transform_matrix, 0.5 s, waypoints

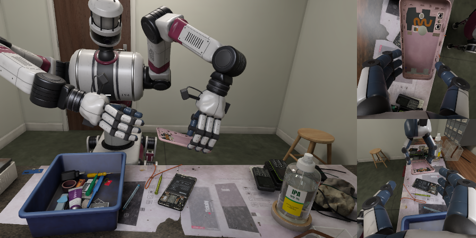R 697 160 204, -1 94 -35, 100 1 0, 93, tips 0 -56 145, 23 55 147, 0 55 147, -23 55 147. L 712 329 158, 4 -31 -95, -99 -10 0, 73, tips 0 51 145, 23 -39 147, 0 -39 147, -23 -39 147. Camera 1277 206 431, -93 12 -35, 10 99 6
right matrix: 0.000 1.000 -0.010 0.697 0.346 0.009 0.938 0.160 0.938 -0.004 -0.346 0.204; gripper: 0.093; thumb: 0.000 -0.056 0.145; index: 0.023 0.055 0.147; middle: 0.000 0.055 0.147; ring: -0.023 0.055 0.147
left matrix: 0.097 -0.995 0.036 0.712 -0.944 -0.103 -0.312 0.329 0.314 -0.003 -0.949 0.158; gripper: 0.073; thumb: 0.000 0.051 0.145; index: 0.023 -0.039 0.147; middle: 0.000 -0.039 0.147; ring: -0.023 -0.039 0.147

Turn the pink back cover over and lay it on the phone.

right matrix: 0.001 1.000 -0.002 0.700 0.343 0.002 0.939 0.246 0.939 -0.001 -0.343 0.173; gripper: 0.094; thumb: 0.000 -0.057 0.145
left matrix: 0.004 -1.000 0.016 0.706 -0.937 -0.009 -0.349 0.317 0.349 -0.014 -0.937 0.163; gripper: 0.058; thumb: 0.000 0.044 0.145; index: 0.023 -0.036 0.146; middle: 0.000 -0.036 0.146; ring: -0.023 -0.036 0.146
